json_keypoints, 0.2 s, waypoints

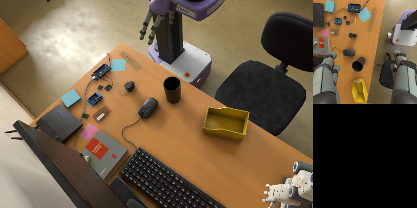R 189 -431 301, -17 -22 -96, -16 97 -19, 126, tips 18 -74 147, 18 74 147, -18 74 147, -18 -74 147. Camera 681 -878 923, -40 28 -87, 75 65 -13
{"arm": {"points": [209.4, -405.1, 416.8, 200.8, -502.0, 315.4, 178.0, -360.5, 287.4], "thumb": [18.4, -73.8, 146.7], "index": [18.4, 73.6, 146.7], "middle": [-18.4, 73.6, 146.7], "ring": [-18.4, -73.6, 146.7]}}

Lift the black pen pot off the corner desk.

{}
